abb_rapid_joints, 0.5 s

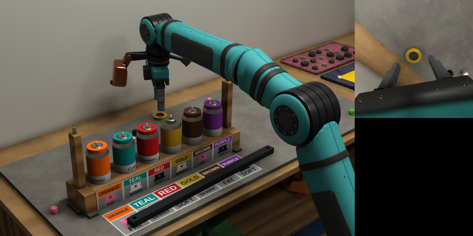R joints 20 29 60 0 91 -62, 884 -299 67, 0 0 -100, -67 74 0, 68. Base. Camera 29 897 738, 49 -75 -44, -84 -55 -1
MoveAbsJ [20.0,28.6,60.3,-0.1,90.7,-62.2], vmax, fine, tool0;
g_MoveTo 67.6;
Set_base [0.0,0.0,0.0];

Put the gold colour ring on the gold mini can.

MoveAbsJ [20.0,28.2,64.9,-0.1,86.4,-62.2], vmax, fine, tool0;
